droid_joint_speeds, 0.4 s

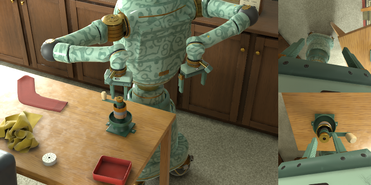R joints 97 85 -79 136 133 -116 130, 350 -345 176, 0 0 -100, -64 -77 0, 44. L joints 114 12 -105 110 125 -89 121, 397 1 140, -1 0 -100, 0 -100 0, 110. Torso joints 260. Camera 1687 -980 1268, -71 39 -59, 49 87 -1

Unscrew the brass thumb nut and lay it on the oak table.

[-0.01, 0.00, -0.01, 0.01, -0.03, 0.02, -0.01, 0.67, 0.00, 0.00, 0.00, 0.00, 0.00, 0.00, 0.00, 0.00, 0.000]
